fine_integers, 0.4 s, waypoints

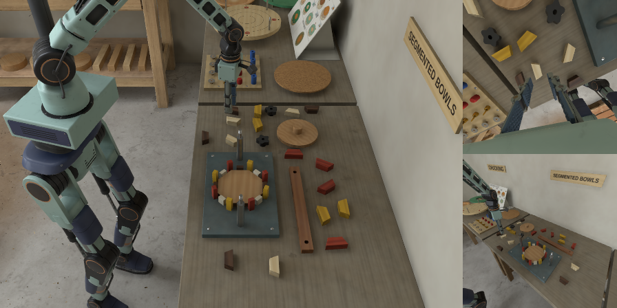R 433 329 98, -1 0 -100, 2 -100 0, 39. Base. Camera 802 -863 1042, -21 69 -69, 96 29 0
43336,32880,9831,31390,348,-82,3908,0,0,0

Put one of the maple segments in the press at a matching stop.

44103,33532,3076,31477,426,120,3908,-1,-1,0
